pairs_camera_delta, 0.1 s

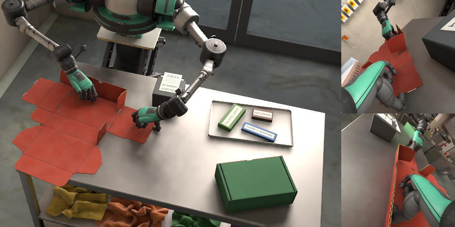R -355 -68 2053, -5 69 72, 78 48 -41, 33, tips 15 13 109, 15 80 110, 6 44 75, -10 40 66, -21 39 59. L -102 52 1955, -18 65 74, 94 35 -7, 36, tips 15 -11 110, 15 -80 110, 6 -44 74, -10 -40 66, -22 -39 59. Base. Camera 1474, 5 -68 -73

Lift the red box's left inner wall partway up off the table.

R: position x=-1 y=+8 z=+11 rotation rx=+0.8 ry=+0.1 rz=-0.1 grip=-1 thumb thumb_x=+5 thumb_y=+0 thumb_z=+2 index index_x=-1 index_y=-1 index_z=+1 middle middle_x=+0 middle_y=+0 middle_z=+0 ring ring_x=+0 ring_y=+0 ring_z=+0 little little_x=+0 little_y=+0 little_z=+0 | L: position x=-4 y=-7 z=-5 rotation rx=+3.7 ry=-5.5 rz=+6.1 grip=-15 thumb thumb_x=+2 thumb_y=-4 thumb_z=+0 index index_x=+0 index_y=+0 index_z=+0 middle middle_x=+0 middle_y=+0 middle_z=+0 ring ring_x=+0 ring_y=+0 ring_z=+0 little little_x=+0 little_y=+0 little_z=+0 | base forward=+0 left=+0 turn_left=+0.0
